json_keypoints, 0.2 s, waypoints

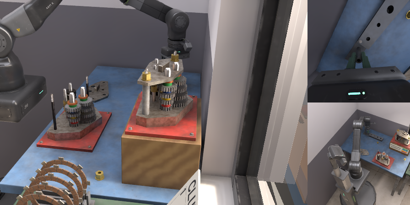R 689 190 68, 0 0 -100, -77 -63 0, 17. Base. Camera 748 -1104 566, -10 90 -44, 99 12 3
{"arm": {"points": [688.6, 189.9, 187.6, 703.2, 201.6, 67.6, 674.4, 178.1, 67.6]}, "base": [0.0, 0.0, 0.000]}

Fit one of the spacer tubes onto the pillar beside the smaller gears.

{"arm": {"points": [688.6, 190.4, 204.6, 696.7, 196.9, 84.6, 680.9, 184.0, 84.6]}, "base": [0.1, 0.2, -0.001]}
